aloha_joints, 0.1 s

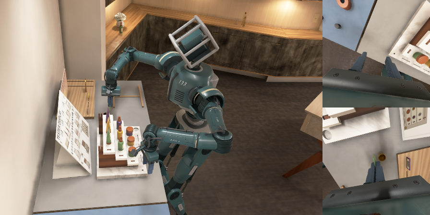R joints 78 60 -82 114 82 -86 -22, 426 -251 106, 6 4 -100, 97 -25 5, 2. L joints 110 69 -113 109 95 -84 38, 418 342 149, 0 0 -100, 0 -100 0, 54. Torso joints 438. Base. Camera 860 1216 1188, -39 -72 -58, -91 41 10
[1.916, 1.209, -1.964, 1.909, 1.660, -1.466, 0.669, 0.49, 1.358, 1.051, -1.436, 1.991, 1.425, -1.501, -0.381, 0.02, 0.438, 0.000, 0.000, 0.000]

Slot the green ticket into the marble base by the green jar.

[1.916, 1.209, -1.964, 1.909, 1.660, -1.465, 0.669, 0.49, 1.362, 0.963, -1.422, 2.081, 1.406, -1.527, -0.205, 0.00, 0.438, 0.000, 0.000, 0.000]
